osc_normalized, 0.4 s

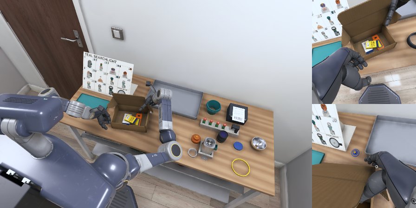R 584 -87 146, -42 56 -72, 89 10 -44, 96, tips 15 -14 122, 21 106 124, 4 106 125, -13 107 122, -27 102 104. L 342 20 204, -15 -40 -90, -93 -25 26, 28, tips 15 -25 124, 21 -69 125, 4 -69 125, -12 -68 122, -27 -71 109. Base. Camera -63 -433 1123, 56 23 -80, 39 -92 1

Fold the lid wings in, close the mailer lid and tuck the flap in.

[-0.035, 0.174, -0.103, -0.106, 0.166, 0.387, -0.97, -0.001, 0.009, 0.004, 0.000, 0.000, 0.000, 0.000, 0.000, 0.000, 0.000, -0.006, 0.000, 0.000, 0.000, 0.000, 0.018, -0.290, 0.011, 0.248, -0.007, -0.197, 0.41, 0.000, 0.000, 0.000, 0.000, 0.000, 0.000, 0.000, 0.000, 0.000, 0.000, 0.000, 0.000, 0.000, 0.000, 0.000, 0.001, -0.001, -0.001]
